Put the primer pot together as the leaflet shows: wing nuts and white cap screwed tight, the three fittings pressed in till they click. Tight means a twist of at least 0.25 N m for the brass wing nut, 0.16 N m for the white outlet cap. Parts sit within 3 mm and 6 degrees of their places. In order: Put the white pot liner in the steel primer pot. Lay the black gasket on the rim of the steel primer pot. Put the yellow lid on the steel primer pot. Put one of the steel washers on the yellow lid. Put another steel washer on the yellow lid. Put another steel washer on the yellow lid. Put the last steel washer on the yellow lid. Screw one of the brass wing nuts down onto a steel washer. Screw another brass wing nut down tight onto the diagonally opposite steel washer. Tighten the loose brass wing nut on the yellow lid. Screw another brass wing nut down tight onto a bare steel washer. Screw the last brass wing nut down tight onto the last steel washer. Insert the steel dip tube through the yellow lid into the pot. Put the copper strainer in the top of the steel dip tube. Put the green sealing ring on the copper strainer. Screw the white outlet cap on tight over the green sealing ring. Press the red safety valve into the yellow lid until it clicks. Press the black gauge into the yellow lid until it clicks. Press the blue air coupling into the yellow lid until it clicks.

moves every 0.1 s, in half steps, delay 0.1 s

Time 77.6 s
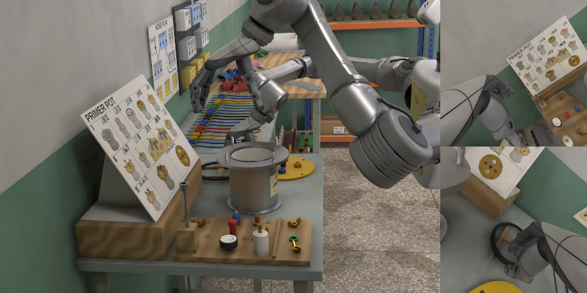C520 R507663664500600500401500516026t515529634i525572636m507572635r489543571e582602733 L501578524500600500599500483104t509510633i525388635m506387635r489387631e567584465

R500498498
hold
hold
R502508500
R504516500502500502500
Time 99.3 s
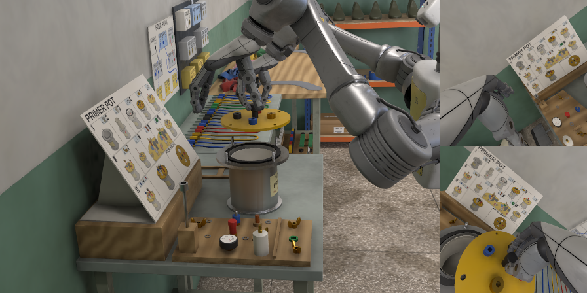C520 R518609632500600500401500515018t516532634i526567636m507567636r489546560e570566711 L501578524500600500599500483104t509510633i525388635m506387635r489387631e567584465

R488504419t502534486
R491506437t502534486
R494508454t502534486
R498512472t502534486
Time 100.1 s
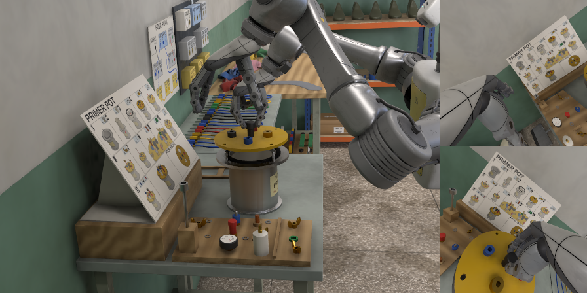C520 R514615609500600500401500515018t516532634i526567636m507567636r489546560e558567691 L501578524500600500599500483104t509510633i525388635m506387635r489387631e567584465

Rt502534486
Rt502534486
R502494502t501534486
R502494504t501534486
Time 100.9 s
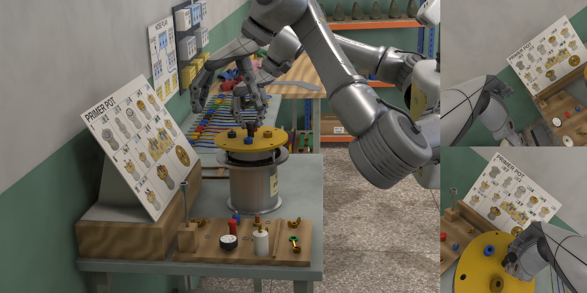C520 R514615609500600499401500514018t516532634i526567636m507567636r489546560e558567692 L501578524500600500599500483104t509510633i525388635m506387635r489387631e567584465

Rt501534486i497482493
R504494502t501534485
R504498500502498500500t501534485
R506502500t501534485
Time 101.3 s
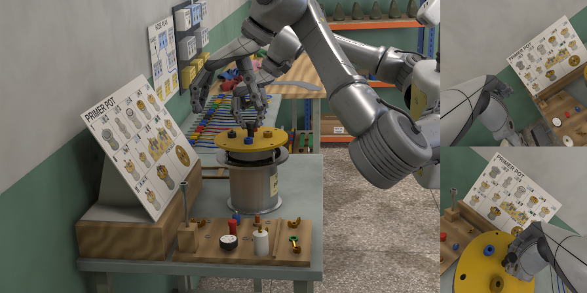C520 R514615609500600499401500514018t516532634i526567636m507567636r489546560e558567692 L501578524500600500599500483104t509510633i525388635m506387635r489387631e567584465

R506504500502498502500t501534486
R504504500t501534486
R504504500500498500500t501534486
R504504500t501534486
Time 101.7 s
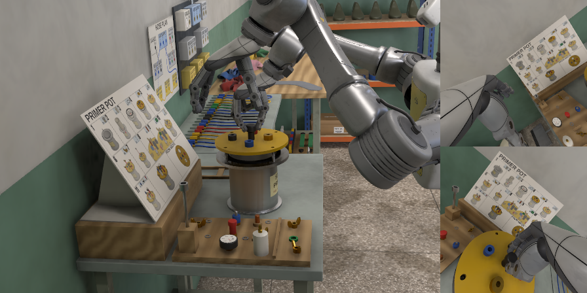C520 R514617609499600501401499513018t516532634i526567636m507567636r489546560e558568691 L501578524500600500599500483104t509510633i525388635m506387635r489387631e567584465

R504504502t501534486
R504504502t501534486
R504504502t501534486
R504504502t501534486
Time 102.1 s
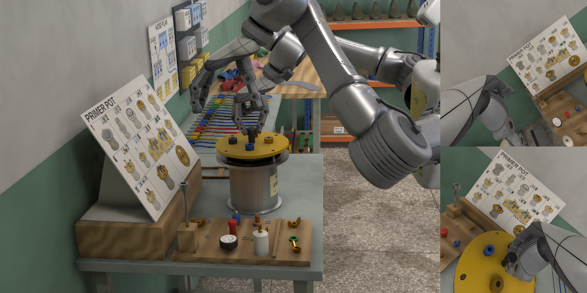C520 R515619609500600500401500512018t516532634i526567636m507567636r489546560e557569692 L501578524500600500599500483104t509510633i525388635m506387635r489387631e567584465

R502504502t500534486
R502504502t500534486
R504504502t500534486
R504504500t500534486
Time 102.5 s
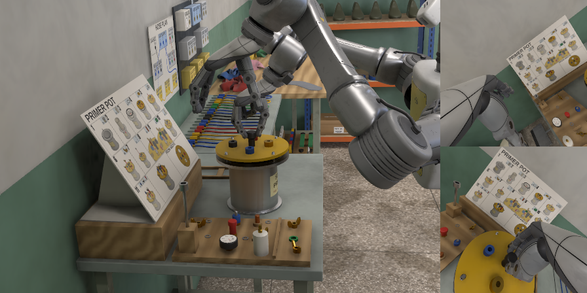C520 R514622609500600500401500512018t516532634i526567636m507567636r489546560e557570692 L501578524500600500599500483104t509510633i525388635m506387635r489387631e567584465

R504504500t500534486
R504500502t500534486
R502496502t500534486
Rt500534486
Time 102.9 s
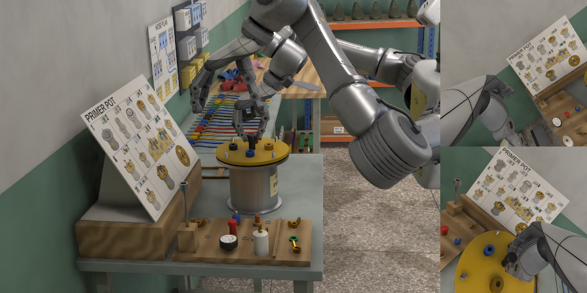C520 R515624609500600500401500512018t516532634i526567636m507567636r489546560e556571692 L501578524500600500599500483104t509510633i525388635m506387635r489387631e567584465

Rt500534486
Rt500534486
R504500502t499518494i499491497m499491496
Rt500501500i500500501m500499500
Rt500499500i500501500m500501500
hold
Rt500500499i499500499m500501499
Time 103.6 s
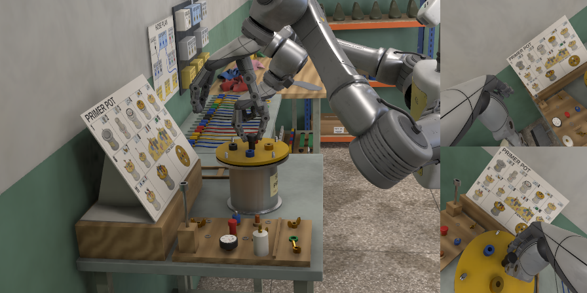C520 R515624609500600500401500512022t515530634i527568637m507568636r489546560e556571692 L501578524500600500599500483104t509510633i525388635m506387635r489387631e567584465

Rt500499500i499501500
Rt499496500i499505500m500505500r500500501
Rt499493500i500509499m500509500r500498505
Rt499492500i500511499m500511500r500499506
Rt499494500r500499506
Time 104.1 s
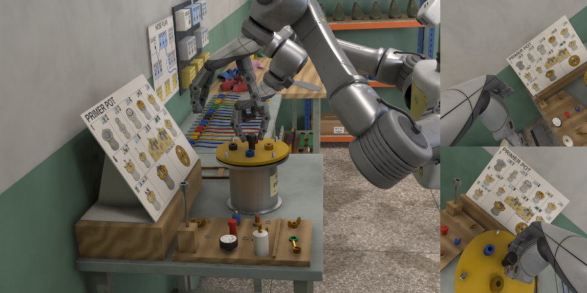C520 R515624609500600500401500512031t515526634i525573636m507573636r489546562e556571692 L501578524500600500599500483104t509510633i525388635m506387635r489387631e567584465

Ri500504500r500499506
Rr500499505
hold
hold
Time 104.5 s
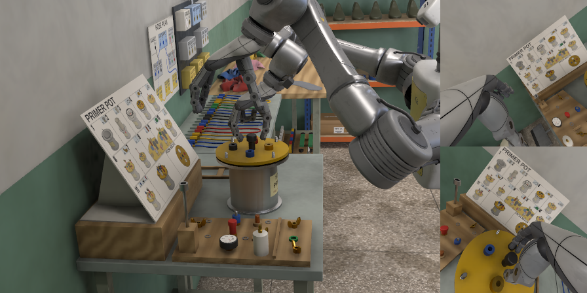C520 R515624609500600500401500512044t514521634i526581635m507581636r489544570e556571692 L501578524500600500599500483104t509510633i525388635m506387635r489387631e567584465

hold
R502494502 L504496502
R502488502e500488498 L504488502e496492502
R502478502e500476498 L502476502e496480502
R504466502e498468498 L504466502e496470502
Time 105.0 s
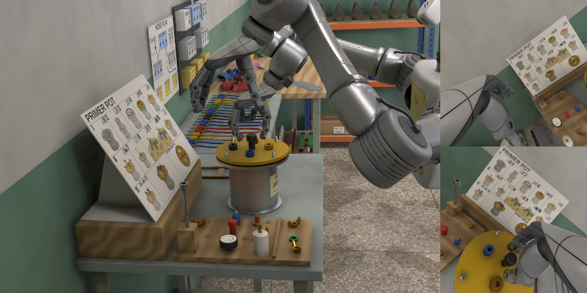C520 R514623609500600500401500512044t514520634i526581635m507581636r489544571e557570692 L501577524500600500599500483104t509510633i525388635m506387635r489387631e567583465

R504458502e498464498 L504458502e496462502
R502448500e498458498 L504448502e494456504
R502440500e500452498 L502440502e492452508
R504446502e500454498 L502446502e494456506
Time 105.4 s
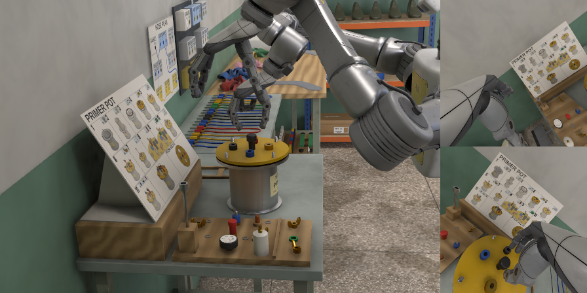C520 R514614609500600500401500512044t514520634i526581635m507581636r489544571e557562692 L501568524500600500599500483104t509510633i525388635m506387635r489387631e567575465

R504456502e500460500 L504454502e496460504
R502462502e498466498 L504460502e496464502
R502462502e498466498 L502462500e498464502
R502462502e498466498 L502462502e496466502
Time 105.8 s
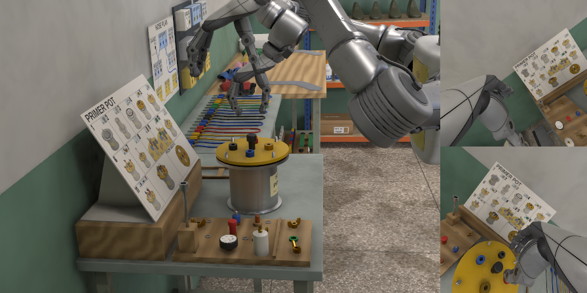C520 R515604609500600500401500512044t514520634i526581635m507581636r489544571e557552692 L501558524500600500599500483104t509510633i525388635m506387635r489387631e566566466

R504462502e498466498 L504460502e496466502
R504462502e498466498 L504460502e496464502
R504458502e498464498 L504458502e496464502
R502458502e498464498 L504458502e496462502
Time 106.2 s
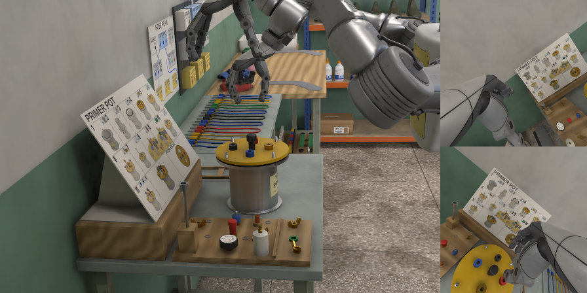C520 R515596609500600500401500512044t514520634i526581635m507581636r489544571e557544692 L501550524500600500599500483104t509510633i525388635m506387635r489387631e566558465

R502458502e498462498 L504458502e496462502
R502458502e498462498 L504458502e496462502
R504458502e498462498 L502458502e496462502
R504458502e498462498 L504456502e496460502
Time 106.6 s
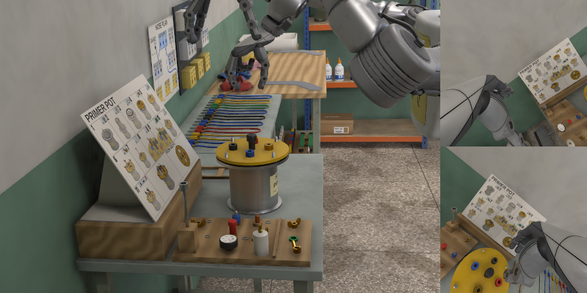C520 R514587609500600500401500512044t514520634i526581635m507581636r489544571e557535692 L501541524500600500599500483104t509510633i525388635m506387635r489387631e566549465

R504456502e498460498 L504454502e496458504
R502456502e498460498 L504454502e496460504
R502458502e498462498 L504458502e496462502
R504462502e496464498 L504462502e498464500
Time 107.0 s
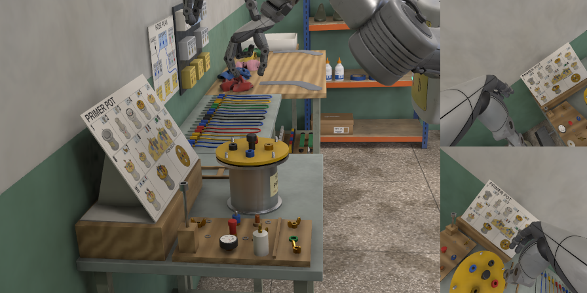C520 R514578609500600500401500512044t514520634i526581635m507581636r489544571e557526692 L501532524500600500599500483104t509510633i525388635m506387635r489387631e566540465

R504468500e496468498 L502468502e500466498
R504480500e496480498 L502478502e500478500
R504490502 L504490502
hold
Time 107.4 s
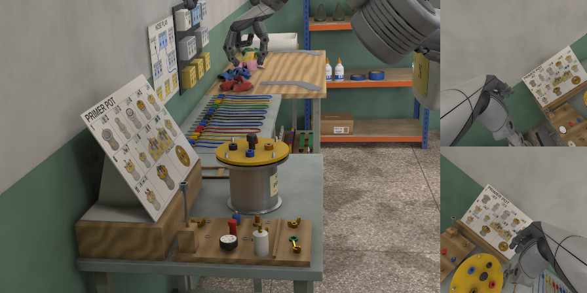C520 R515572609500600500401500512044t514520634i526581635m507581636r489544571e557519692 L501526524500600500599500483104t509510633i525388635m506387635r489387631e567532465

hold
R502496502
hold
hold
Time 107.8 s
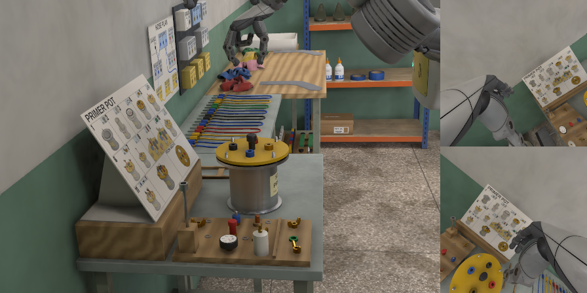C520 R514572609500600500401500512044t514520634i526581635m507581636r489544571e557519692 L501526524500600500599500483104t509510633i525388635m506387635r489387631e567532465

Li499500500m500507500r500502500
Li496500500m499528494r499521500
Li493500500m499554474r499555485
Li493500500m500555451r500563458
Lm501534457r501544444
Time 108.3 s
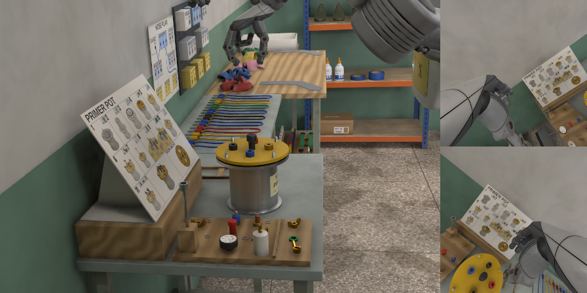C520 R514572609500600500401500512044t514520634i526581635m507581636r489544571e557519692 L501526524500600500599500483084t509510633i520388635m506431620r487428625e567532465

Lm501511476r502516457
Lm501502492
Lm500501494r501500494
Lr500500498
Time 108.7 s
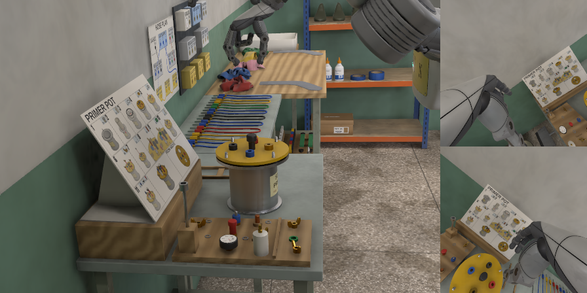C520 R514572609500600500401500512044t514520634i526581635m507581636r489544571e557519692 L501526524500600500599500483074t509510633i517388634m507453584r489457573e567532465

hold
hold
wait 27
R503492510 L506488508500502500500t500497501i499506502
R505486520 L507478514500506502500t501493501i499510502e494486508
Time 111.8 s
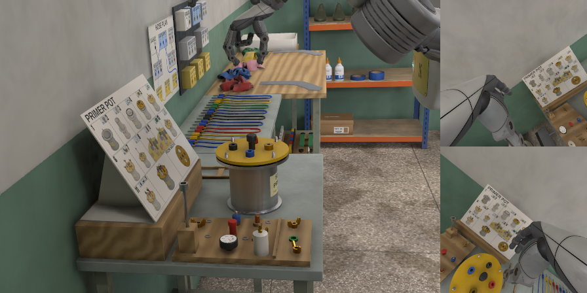C520 R514572609500600500401500512044t514520634i526581635m507581636r489544571e557519692 L501526524500600500599500483073t509510633i517388634m506453580r489457572e567532465

R508486532 L509480526500512504500i500509501e502478504
R512492543 L512486537500518504500i500504500
R513496557 L516498543502522504500t500497499i500502499
R512500573 L514508545502524504500t500497500i500503500
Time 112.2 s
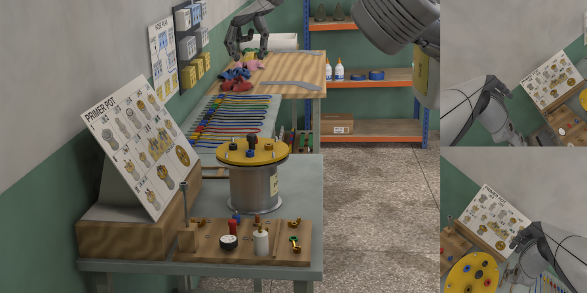C520 R515570615500600500401500512044t514520634i526581635m507581636r489544571e560518697 L502523528498600500597501475061t510503634i516398636m506453580r489457572e567529466

R515508591 L512518541502522504500t501496500i500504500
R518512603 L510526535502522504500t501495500i500505500
R520514609 L510538531504522502500
R520516611 L511550527504522502500t501496500i500504500
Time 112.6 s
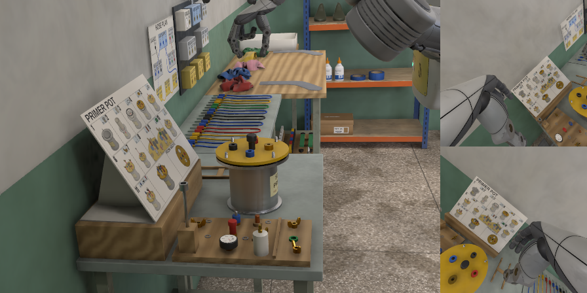C520 R518571633499600500401499512044t514520634i526581635m507581636r489544571e569520714 L504527537495600501591505459055t511499634i516402636m506453580r489457572e565532466

R520518611 L509566523504524504500t501495500i500504500e507550486
R518518609 L509580521504528504500i500505500e509562484
R518518605 L507594516504530504500t501495500i500504500
R517518599500502500500 L507600512504528504500t501496500i500505500
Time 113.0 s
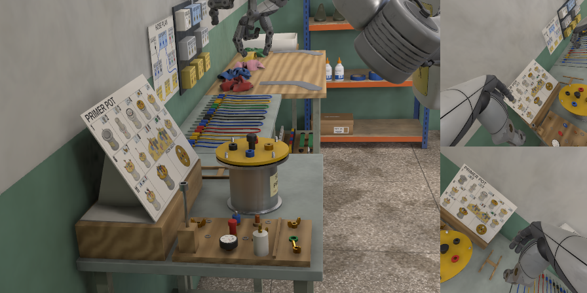C520 R522575657499600500401499512044t514520634i526581635m507581636r489544571e587524732 L505541542493600505582508443046t511493634i516408636m506453580r489457572e568542462

R516518583500504500500 L507604510504528504500t501496500i500505500
R514518569 L505606510504528504500t501496500i500505500
R514524573 L504606508504526502500i500505500
R515532587500502500500 L504606508504526502500t500497500i500505500
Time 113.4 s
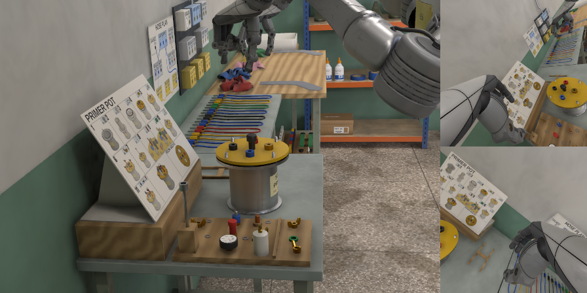C520 R525579675499600500401499514044t514520634i526581635m507581636r489544571e603527742 L506563545491599509567512427039t512488634i516413636m506453580r489457572e574555458

R521538597500504500500 L504604508504526502500t500497500i500505500
R523540601 L503604510504528502500i500505500
R521540591e563500513 L503604510504528502500t500498500i500505500
R516538577 L503606510506526502500t501497500i500506500
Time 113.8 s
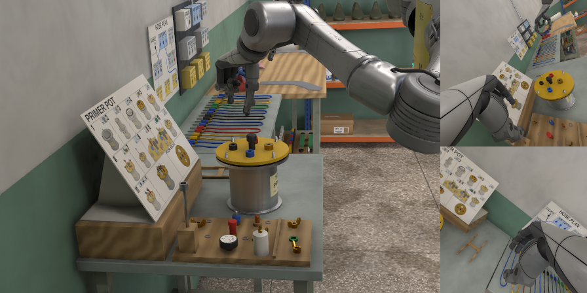C520 R528587695500600500401500515044t514520634i526581635m507581636r489544571e620529748 L506586547492599513551516416032t513485634i516419636m506453580r489457572e578569457

R513534561 L502608508506526502500t501496500i500506500
R510532545 L502604508504528502500t501496500i500506500
R506528528 L501604510504528502500t501496500i500506500
R505524516 L499604510506526502500t501496501i500506500
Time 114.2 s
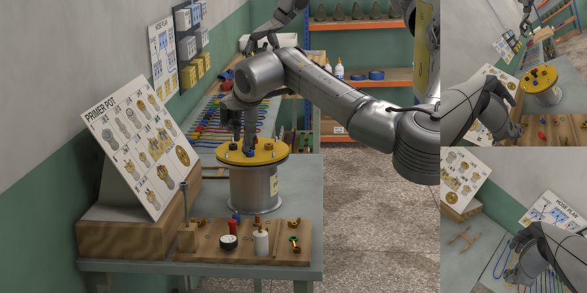C520 R530595709500600500401500515044t514520634i526581635m507581636r489544571e629529750 L506609549494598519533520408025t513481634i517426636m506453580r489457572e580583460

R504514506 L499604510504526502500t501496501i500506500
L501606510504524502500t501495500i500506500
L502604508504522500500t501494500i500506500
L502604506502518500500t501494500i500506500
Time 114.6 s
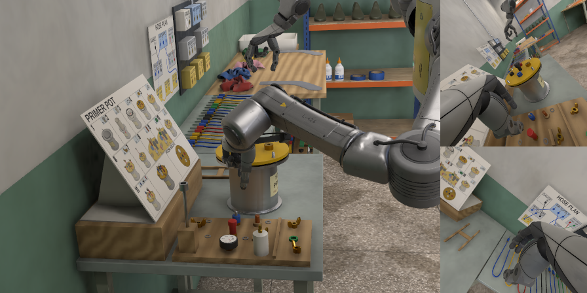C520 R531599711500600500401500515044t514520634i526581635m507581636r489544571e630530750 L506632552497597524514524404017t514476635i517433636m506453580r489457572e580596466

L502598504502514502500t501495500i501507500
L502590502502510502500t501494500i501507500
L502568502500506500500t501494500i501507500
L502544500t501494500
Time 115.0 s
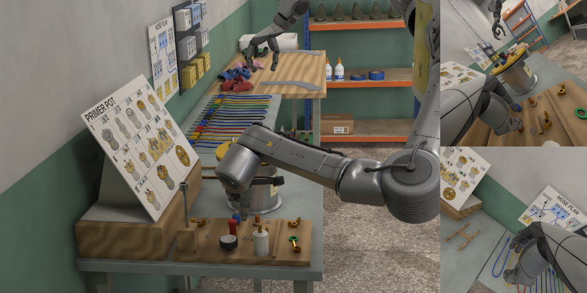C520 R531599711499600500401499515044t514520634i526581635m507581636r489544571e630530750 L506654553499596526503526404006t515469634i517440636m506453580r489457572e579606473

L500520500t501494500
Lt501495500
Lt501495500
Lt501495500
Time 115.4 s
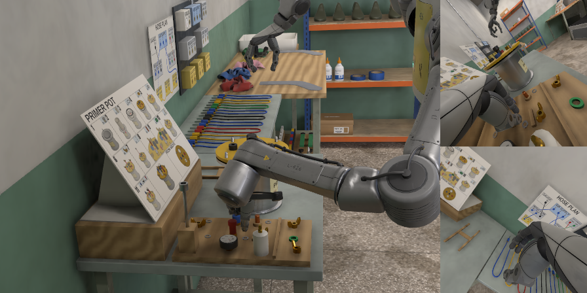C520 R531599711499600500401499515044t514520634i526581635m507581636r489544571e630530750 L506660554500597526502526403000t516462635i518445635m506453580r489457572e579609475

L502498498t501495500
Lt501494500
L504496498t500495498i500504499r500500499
R504498496 L504496498t501495498i501505499m500500497r500500497
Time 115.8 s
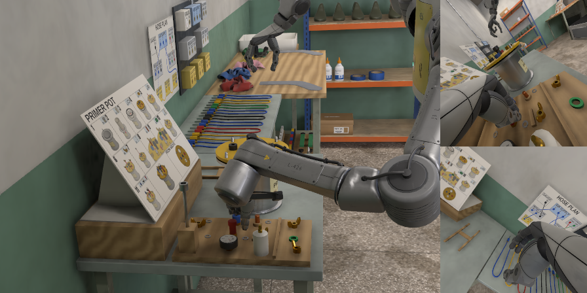C520 R531599711500600500401500515044t514520634i526581635m507581636r489544571e630530750 L506660553500597526502526403000t517458635i518444636m506453580r489457572e579609475

Li501506498r500500497
R502498498 Lm500500496r500500497
Lm500500497r500499497
Lm500500497
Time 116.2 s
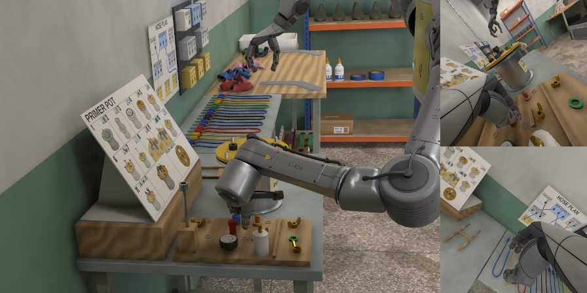C520 R531599711499600500401499515044t514520634i526581635m507581636r489544571e630530750 L506660553500597526502526403000t517457634i518445635m506453577r489457568e580609475

L500506498r500499498
L498518498500500502500i501504499m500499499
L498526500
L500528500
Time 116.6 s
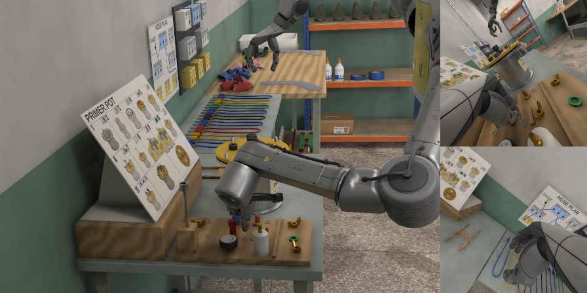C520 R531599711500600500401500515044t514520634i526581635m507581636r489544571e630530750 L506662553499597526502526403000t517457634i518445635m506453574r489455566e580609475

L502524498
L502516498
L502512496t501495498i501506498
L502512494t502491496i502512495m500500499r500500499
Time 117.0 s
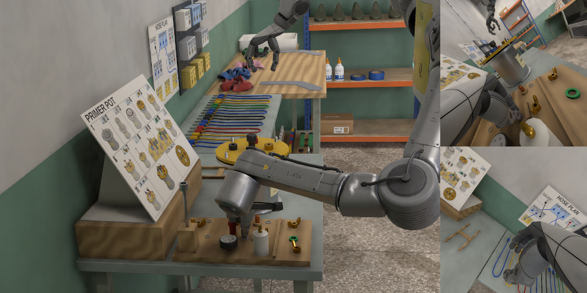C520 R531599711499600500401499515044t514520634i526581635m507581636r489544571e630530750 L505666553499597526502526403000t518456634i518444636m506452574r489455566e580611477

L501512490t502489495i502515494m500500497r500499497
L501510484t502490496i502515494
L499508478m500500497r500499497
L499508476t500501500i502507498m501500497r500499497
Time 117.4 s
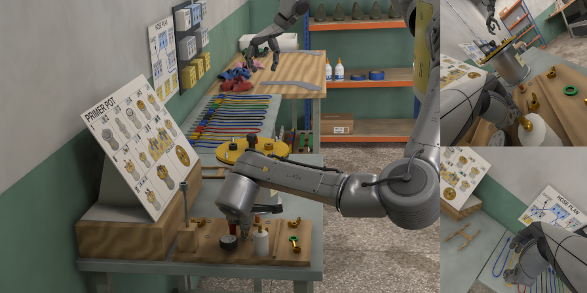C520 R531599711500600500401500515044t514520634i526581635m507581636r489544571e630530750 L505667551499597526502526403000t518452632i518442636m506452572r489455563e580611477

L499508476t500504501i501504499r500499499
L499508476t500502500i501506498m500500501r500501502
L499508474t501497498i502512495
L499506474t501495497i502515494m500500501r500500501
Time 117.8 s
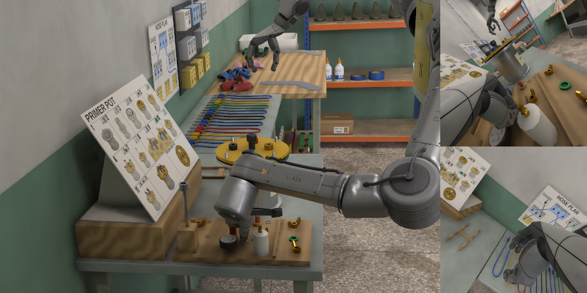C520 R531599711499600500401499515044t514520634i526581635m507581636r489544571e630530750 L504667547499597526502526403000t518452631i519441637m507452569r489454562e580610476

L499506476m500499499r500499498
L499506476t501498500i500510497
L499504476t500501501i499508498m500500501r500501500
L499504476t498511503i497498500m500501511r500503510
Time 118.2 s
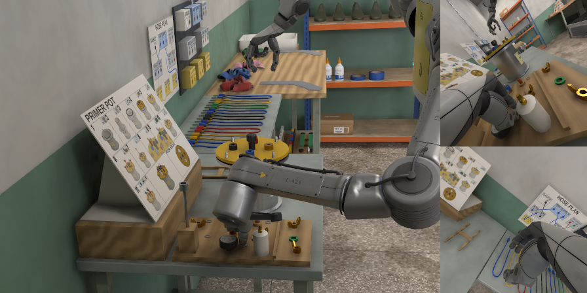C520 R531599711499600500401499515044t514520634i526581635m507581636r489544571e630530750 L504667543499597526502526403000t519452630i521442636m507451570r489454561e581610475

L499504478t499507503
L501500482i499499500
L503492488t499506503i500499500m500500502
L502484492t499504502
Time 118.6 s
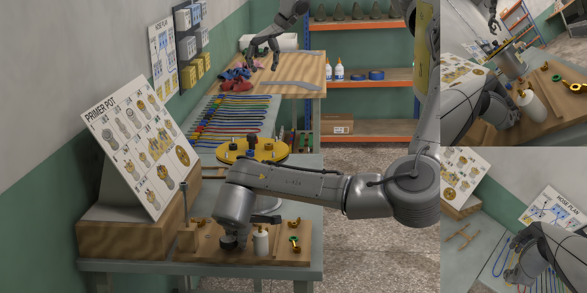C520 R531599711499600500401499515044t514520634i526581635m507581636r489544571e630530750 L503667539499597526502526403000t518454632i518442636m507453580r489457571e581609474

L502474496t500501501i500499500
L502466498t500497500
L502472500i499498500
L502484500t501496500
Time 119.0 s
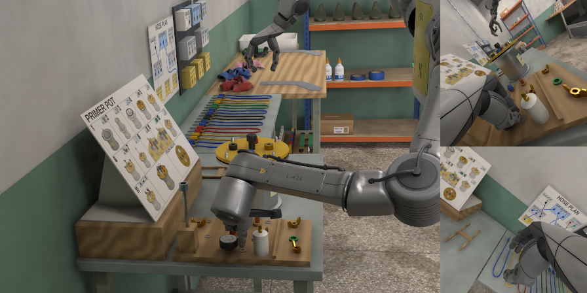C520 R531599711500600500401500515044t514520634i526581635m507581636r489544571e630530750 L503662538499597526502526403000t517459634i519445636m507453580r489457571e582606472

Lt500498500i499500500
Lt500497499i500504499m500500499r500500499
Lm500500498
Lt500496498i501505498m500500497r500500497
L502496500m500500496r500500497
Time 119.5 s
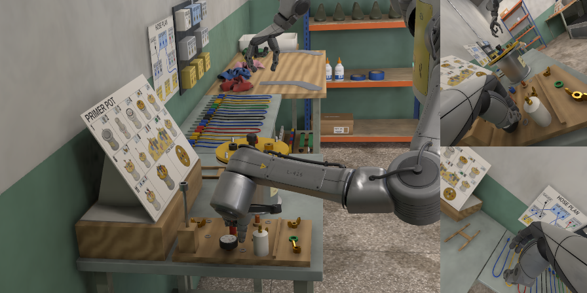C520 R531599711500600500401500515044t514520634i526581635m507581636r489544571e630530750 L503660538499597526502526403000t517458634i518445636m507453579r489457571e582606471

L502492500r500500497
L502492500500502500500i501504499m500500497r500499498
L502494500r500499498
hold
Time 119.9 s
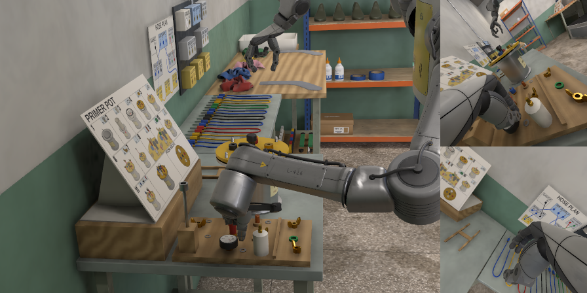C520 R531599711500600500401500515044t514520634i526581635m507581636r489544571e630530750 L503659538499597526501526403000t517457634i518445636m507453575r489457567e581605471

Lm500500499
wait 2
Lt500497499
L504500502
hold
Li500503499
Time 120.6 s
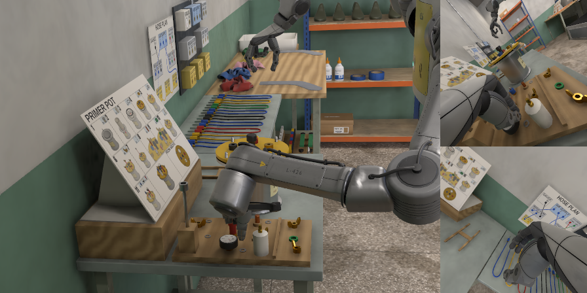C520 R531599711500600500401500515044t514520634i526581635m507581636r489544571e630530750 L504659539500597526501526403000t517458634i519445636m507453574r489456566e581605471

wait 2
Lt500499500i501500500
Lt498510502i499485503m500500501
Lt496526503i498469503m500500503r500500501
Lt493543501i498450499m500500505r500500504
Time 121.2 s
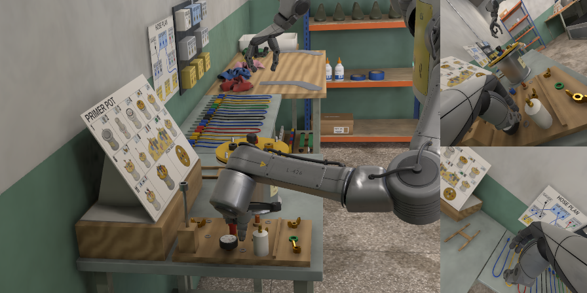C520 R531599711500600500401500515044t514520634i526581635m507581636r489544571e630530750 L504659539499597526501526403001t516462635i518437637m507453574r489456566e581605471

Lt494539498m500500505r500501505
Lt496525497
Lt498514496i500489497
Lt499507498i500495498m500500501r500500501
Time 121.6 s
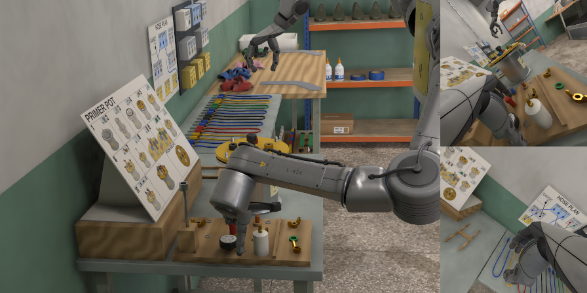C520 R531599711500600500401500515044t514520634i526581635m507581636r489544571e630530750 L504659539499597526501526403066t509505634i516392636m507453580r489457571e581605471

hold
Li500499500
hold
hold
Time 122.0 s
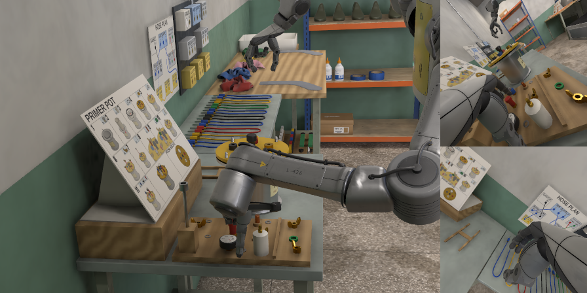C520 R531599711500600500401500515044t514520634i526581635m507581636r489544571e630530750 L504659539499597526501526403074t509511633i516387634m507453580r489457571e581605471

hold
L502486500t501493501i500503501
L504476504498500500500t502490501i500507501
L504474508496500500500t502488501i500510501
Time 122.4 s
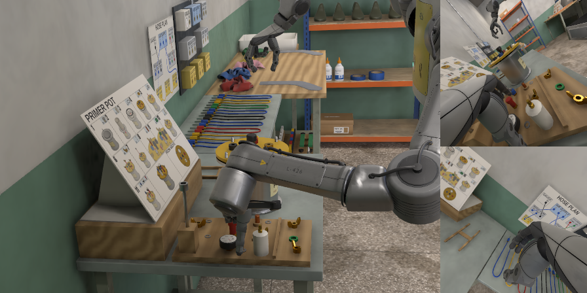C520 R531599711500600500401500515044t514520634i526581635m507581636r489544571e630530750 L504657539499597525501525403069t509507634i516389635m507453580r489457571e581605471

L505476514494500500500t502489500i500510500
L507478520490498499500t502490498i500510500
L509480526488498499500t502490494i500510497
L512486533484500499500t503490491i500510493
